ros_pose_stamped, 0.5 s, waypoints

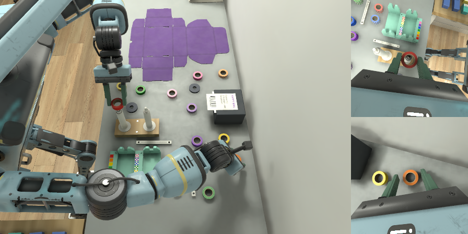R 786 -88 28, 50 30 -82, 50 -86 -1, 58. L 375 63 175, 1 -57 -82, -100 -1 -1, 41. Base. Camera 574 -431 882, 0 52 -85, 100 -1 -1
right_pose: {position: {x: 0.7858, y: -0.0885, z: 0.0276}, orientation: {x: -0.921, y: -0.247, z: -0.291, w: 0.083}}
right_gripper: {position: 0.0576}
left_pose: {position: {x: 0.3746, y: 0.0627, z: 0.1749}, orientation: {x: 0.676, y: -0.673, z: 0.215, w: 0.210}}
left_gripper: {position: 0.0408}
base: {forward: 0.0000, left: 0.0000, turn_left: 0.000}

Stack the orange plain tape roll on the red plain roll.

right_pose: {position: {x: 0.7847, y: -0.0885, z: 0.0155}, orientation: {x: -0.921, y: -0.246, z: -0.292, w: 0.083}}
right_gripper: {position: 0.0366}
left_pose: {position: {x: 0.3748, y: 0.0526, z: 0.1306}, orientation: {x: 0.676, y: -0.673, z: 0.216, w: 0.210}}
left_gripper: {position: 0.0365}
base: {forward: 0.0000, left: 0.0002, turn_left: 0.000}
